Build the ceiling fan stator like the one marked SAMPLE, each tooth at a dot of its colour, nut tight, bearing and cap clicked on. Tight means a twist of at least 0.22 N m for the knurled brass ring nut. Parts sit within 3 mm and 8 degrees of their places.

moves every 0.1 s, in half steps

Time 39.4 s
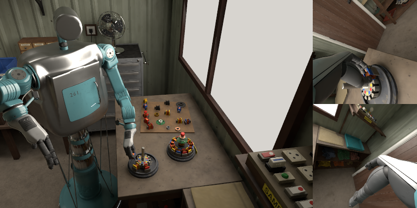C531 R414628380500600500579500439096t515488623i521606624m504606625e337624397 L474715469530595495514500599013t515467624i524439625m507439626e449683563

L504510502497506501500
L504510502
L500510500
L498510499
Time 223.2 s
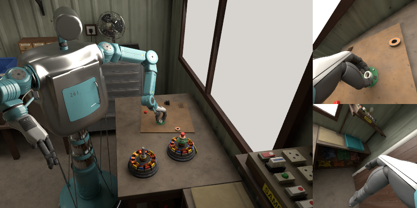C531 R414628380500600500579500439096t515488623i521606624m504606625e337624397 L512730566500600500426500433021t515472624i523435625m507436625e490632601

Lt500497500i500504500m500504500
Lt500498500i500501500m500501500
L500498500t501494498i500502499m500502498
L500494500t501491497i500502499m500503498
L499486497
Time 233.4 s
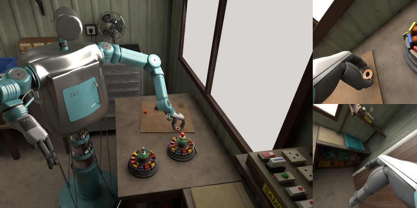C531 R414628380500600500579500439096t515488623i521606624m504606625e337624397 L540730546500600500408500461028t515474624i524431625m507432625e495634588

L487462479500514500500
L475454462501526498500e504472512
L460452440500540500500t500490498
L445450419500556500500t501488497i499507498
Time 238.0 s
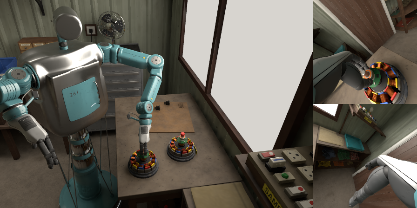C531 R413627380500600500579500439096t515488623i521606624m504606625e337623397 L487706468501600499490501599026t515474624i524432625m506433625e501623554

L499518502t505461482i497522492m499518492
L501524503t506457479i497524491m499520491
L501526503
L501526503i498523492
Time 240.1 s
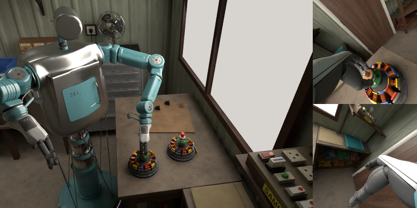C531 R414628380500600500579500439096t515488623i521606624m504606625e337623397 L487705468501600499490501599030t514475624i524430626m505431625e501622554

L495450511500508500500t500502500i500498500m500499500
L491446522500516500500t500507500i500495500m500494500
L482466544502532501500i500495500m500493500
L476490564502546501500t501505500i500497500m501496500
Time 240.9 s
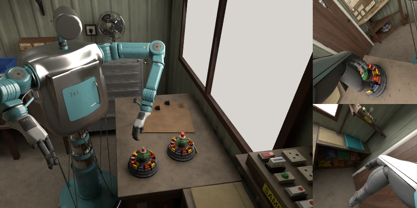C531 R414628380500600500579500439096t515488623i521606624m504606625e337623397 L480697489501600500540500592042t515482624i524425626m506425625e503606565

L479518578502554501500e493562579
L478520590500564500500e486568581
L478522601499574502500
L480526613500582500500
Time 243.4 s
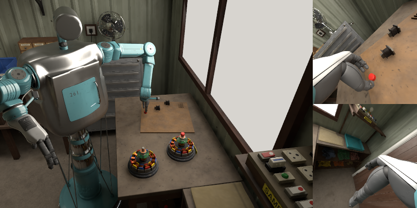C531 R414628380500600500579500439096t515488623i521606624m504606625e337623397 L485726593500600500518500402037t515479624i524428625m506428625e486622610

L500530500i499500500m500501500
L500516500t500492499i499503500m500503500
Lt500499500i500501500m500500501
Lt500494499i500504500m500503500
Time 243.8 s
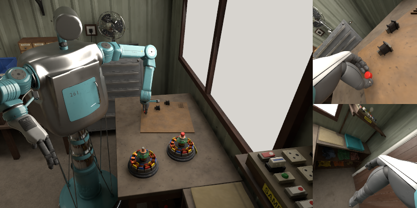C531 R414628380500600500579500439096t515488623i521606624m504606625e337623397 L485730593500600500518500402028t515473624i523431625m506430625e488624607

L500500500t500503500i500499500m500500501
Lt500500501i500501501m500503500
Lt500498501i500504500m500505500
L500502500m500506499
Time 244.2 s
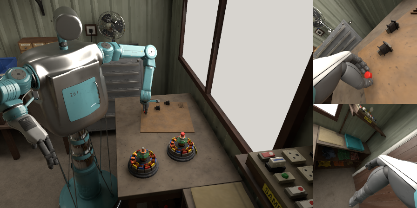C531 R414628380500600500579500439096t515488623i521606624m504606625e337623397 L485730593500600500518500402023t515473625i524434625m506434625e488624607

Lt500495500i500506500m500506500
Lt500499500i501500500m500501500
Lt500494498i500502499m500502499
Lt501489497i499504499m500504498
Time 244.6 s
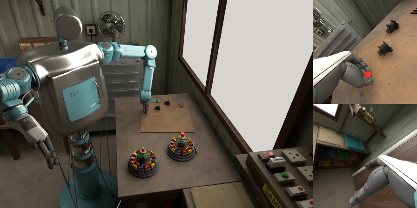C531 R414628380500600500579500439096t515488623i521606624m504606625e337623397 L485730593500600500518500402016t516468624i524437625m506437625e488625607

Lt500491498
Li499505499m500505498
Lt500492498i499506498
hold
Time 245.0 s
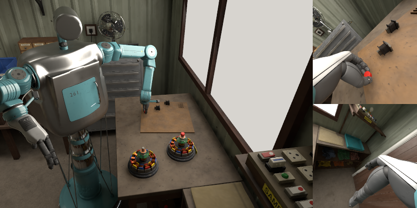C531 R414628380500600500579500439096t515488623i521606624m504606625e337623397 L485730593500600500518500402015t516468624i523438625m507438624e488625607

L500494496500498500500i499504499
L500486489500494500500t500491497
L502474468500482500500
L502464442500468500500
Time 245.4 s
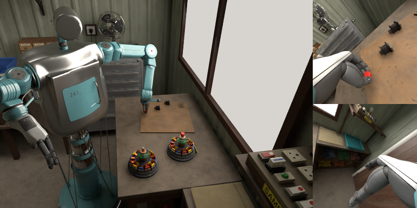C531 R414628380500600500579500439096t515488623i521606624m504606625e337623397 L485726588500600500527500404015t516467624i523438625m507438624e488624607

L502458410500452500500
L502454384500438500500t500491497i500506498
L504452370500428500500t501489497m499505498
L502452363500426500500t501488497i499507498m499506498
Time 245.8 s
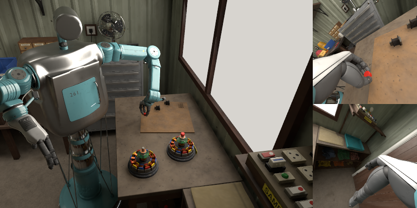C531 R414628380500600500579500439096t515488623i521606624m504606625e337623397 L486716564501600500568500427013t515467624i524438625m506438624e494624598

L503452361500424500500t501487496
L501452360499424502500m500507498
L501452360497422501500i499507498
L503452361498422499500
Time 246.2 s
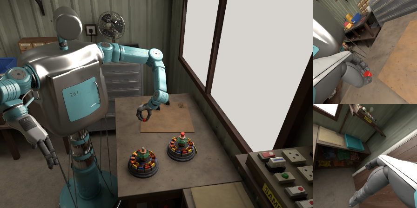C531 R414628380500600500579500439096t515488623i521606624m504606625e337623397 L486706534500600501597500475013t515467624i524438625m506439625e498625585

L506454360498424499500
L504456359498424499500e512496444
L503464361498422499500e510492448
L503474361498422499500e508496445
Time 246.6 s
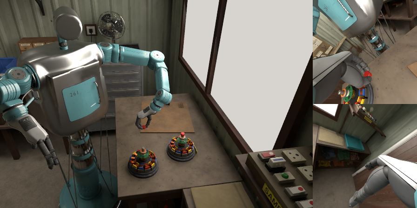C531 R414628380500600500579500439096t515488623i521606624m504606625e337623397 L486697504500600501595500531013t515467624i524438625m506439625e501624574

L505486362498422499500e504504437
L504496363498424499500e501502435
L504502379498432499500e500500437
L503504398498444499500
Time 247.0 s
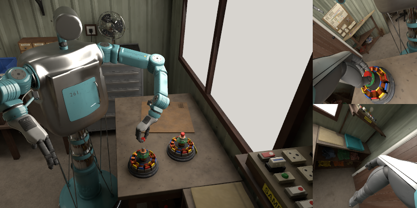C531 R414628380500600500579500439096t515488623i521606624m504606625e337623397 L487696476499600501567500574013t515467624i524438625m506439625e501624560

L504504428499460497500
L505504457497476497500
L503504482497488497500
hold
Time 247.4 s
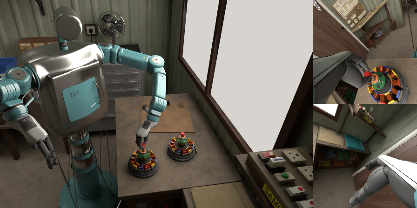C531 R414628380500600500579500439096t515488623i521606624m504606625e337624397 L487696468500600500555500584013t515467624i524438625m506439625e501624553

hold
hold
hold
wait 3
L501502503500500506500
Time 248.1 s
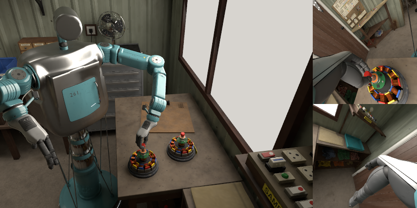C531 R414628380500600500579500439096t515488623i521606624m504606625e337624397 L487696468500600500555500584013t515467624i524438625m506439625e501624554

L503506503496500516500
L503508503496500516500
L501510503497500507500
L500512500
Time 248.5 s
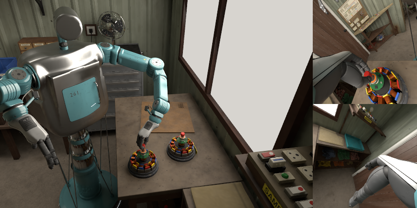C531 R414628380500600500579500439096t515488623i521606624m504606625e337624397 L487698469492600497555507584013t515467624i524438625m506439625e500628555

L501512498
L501512498i498508497
L499514502
L499510502
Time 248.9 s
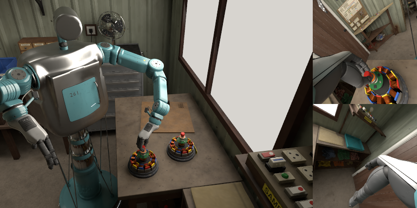C531 R414628380500600500579500439096t515488623i521606624m504606625e337624397 L487700468492600497554507584013t515466624i524439625m506439625e500630555

Lt500489497i499507498m500506498
Lt501488496m500507497
hold
Li498508497
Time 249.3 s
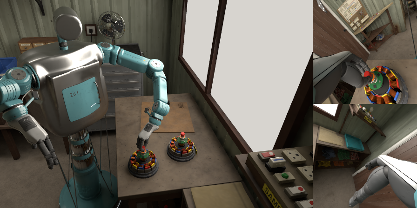C531 R414628380500600500579500439096t515488623i521606624m504606625e337624397 L487701468492600497554507584013t515466624i524438625m506439625e499630554

L501502503t501493499i499504499m500504499
Lt500499500i500501500m500501500
Lt500501500i500499500m500499500
Lt500502500i500499500m500499500
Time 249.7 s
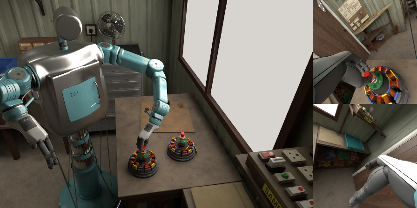C531 R414628380500600500579500439096t515488623i521606624m504606625e337624397 L487701468492600497554507584016t515468624i524437625m506437625e499630555

L500496500502500496500t500502500i500498500m500498500
L498486499505500487500t500503500i500498500m500498500
L495478496504500484500t500503500i500497500m500497500
L493476491502500490500i500498499m500497499e505468487
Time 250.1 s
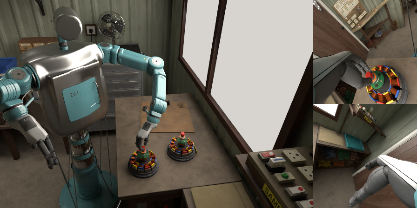C531 R414628380500600500579500439096t515488623i521606624m504606625e337624397 L487698468500600500555500584022t515471624i524434625m506434625e500626554

L491482481t500502500i500499500e500482478
L486492471t500502500m500499500e495494470
L486500471
hold
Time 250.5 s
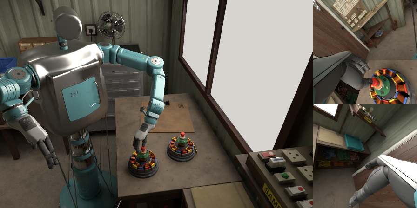C531 R414628380500600500579500439096t515488623i521606624m504606625e337623397 L484696463500600500555500584025t515473624i524433625m506432625e500623549

L497500497t500501500
hold
hold
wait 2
L501500498
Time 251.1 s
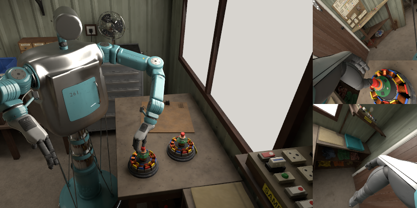C531 R414628380500600500579500439096t515488623i521606624m504606625e337623397 L484696463500600500555500584026t515473624i524433625m506432625e500624548

hold
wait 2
L500502500
L499506502
L499514502
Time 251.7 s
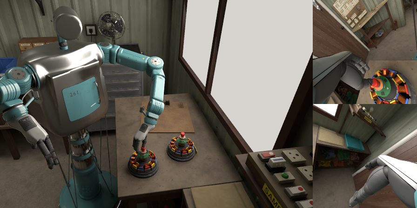C531 R414628380500600500579500439096t515488623i521606624m504606625e337623397 L484697463500600500555500584026t515473624i524433625m506432625e500624548

L500520500
L500524500
L499528502t500500501
L499530502
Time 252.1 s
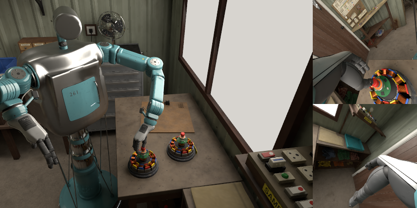C531 R413627381500600500579500439096t515488623i521606624m504606625e337623397 L484698462501600500554500584027t516474624i524433625m506432625e499625548

hold
Lt498499501
hold
L498526504t497501500i499497500m500498500
L499512502
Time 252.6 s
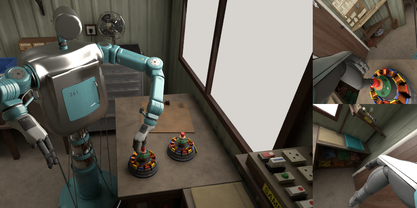C531 R413628381500600500579500439096t515488623i521606624m504606625e337623397 L484698462501600501554499584028t516475625i524433625m506432625e499624547

L503498503500500500500t497502500
L509492519i500499500
L513492536497500501500
L512500533t501500500e506498533
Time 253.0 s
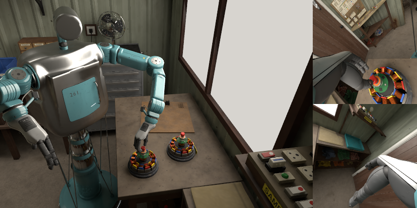C531 R414628380500600500579500439096t515488623i521606624m504606625e337623397 L486697466501600501554498584031t514476625i523430625m506430625e500624551

L508510518498502504500e502504516
L502518505
L502524501
L500516500
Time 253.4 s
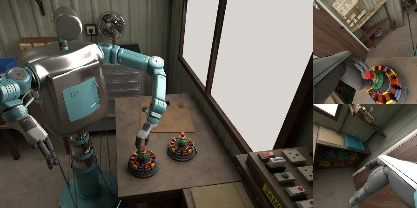C531 R414628380500600500579500439096t515488623i521606624m504606625e337623397 L487700468500600500555500583031t515476625i523430625m506430625e500625553

hold
hold
hold
L501498498t500494500i500505500m500505500
L503498499498498499500
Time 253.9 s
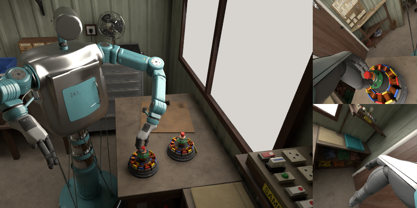C531 R414628380500600500579500439096t515488623i521606624m504606625e337623397 L487701468500600500555500584026t515473625i524433625m506433625e500626553

L503498499t500495500i500505500m500505500
Lt500495500i500505500m500505500
Lt500496500i500505500m500505500
L500500500t500495500i500500499m500501500
